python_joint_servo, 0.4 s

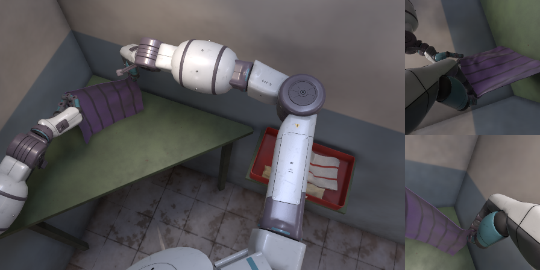R joints 127 41 -102 91 74 -55 55, 880 -131 256, 0 14 -99, 100 8 1, 0, tips 22 48 153, 25 66 155, 7 53 150. L joints 85 49 -58 108 53 -32 -56, 858 115 257, 92 -2 -38, 3 100 0, 0, tips 20 -53 153, 25 -67 155, 5 -59 154. Torso joints 451. Base. Camera 111 -87 1286, 40 -16 -90, -38 -92 0
right.servo_j([2.223, 0.716, -1.778, 1.584, 1.285, -0.955, 0.963])
right.gripper.move(0.000)
right.move_thumb(0.022, 0.048, 0.153)
right.move_index(0.025, 0.066, 0.155)
right.move_middle(0.007, 0.053, 0.150)
left.servo_j([1.482, 0.855, -1.012, 1.884, 0.933, -0.565, -0.981])
left.gripper.move(0.000)
left.move_thumb(0.020, -0.053, 0.153)
left.move_index(0.025, -0.067, 0.155)
left.move_middle(0.005, -0.059, 0.154)
torso.move(0.451)
base.move(0.000, 0.000, 0.000)

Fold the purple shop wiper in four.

right.servo_j([2.214, 0.758, -1.794, 1.671, 1.223, -0.933, 1.039])
right.gripper.move(0.001)
right.move_thumb(0.025, 0.076, 0.141)
right.move_index(0.029, 0.044, 0.146)
right.move_middle(0.007, 0.053, 0.149)
left.servo_j([1.430, 0.878, -0.998, 1.939, 0.875, -0.564, -0.934])
left.move_thumb(0.024, -0.080, 0.141)
left.move_index(0.028, -0.045, 0.146)
left.move_middle(0.007, -0.051, 0.149)
torso.move(0.453)
